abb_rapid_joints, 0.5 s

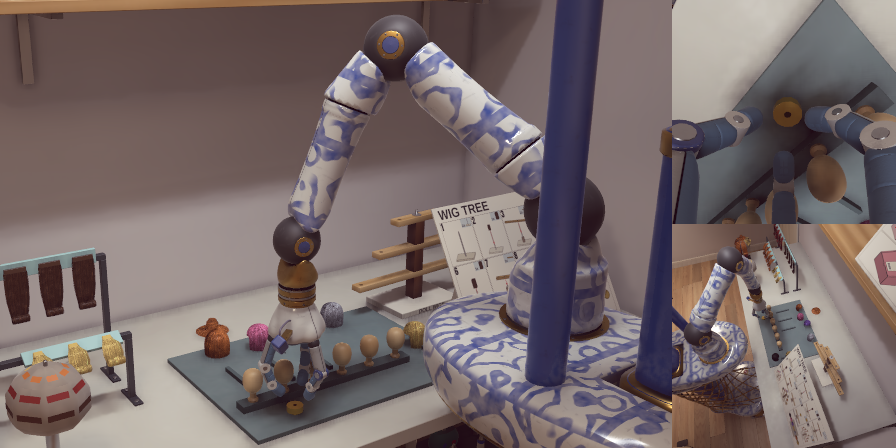R joints -28 45 17 118 -37 22 65, 350 267 61, 1 -1 -100, 98 18 1, 38, tips 0 -27 147, 23 14 147, -23 13 147. Torso joints 589. Base. Camera -736 963 747, 78 -55 -30, -58 -82 1
MoveAbsJ [-28.0,45.1,17.5,118.4,-37.2,21.7,65.3], vmax, fine, tool0;
g_MoveTo 37.8;
Set_thumb [0.0,-27.0,147.0];
Set_index [23.3,13.6,146.9];
Set_middle [-23.4,13.2,146.5];
Set_torso [588.9];
Set_base [0.0,0.0,0.0];

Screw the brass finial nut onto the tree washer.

MoveAbsJ [-30.2,50.4,14.5,115.8,-38.2,18.6,66.4], vmax, fine, tool0;
g_MoveTo 38.0;
Set_index [23.5,14.0,146.6];
Set_middle [-23.6,13.5,146.6];
Set_base [-0.2,0.0,0.0];
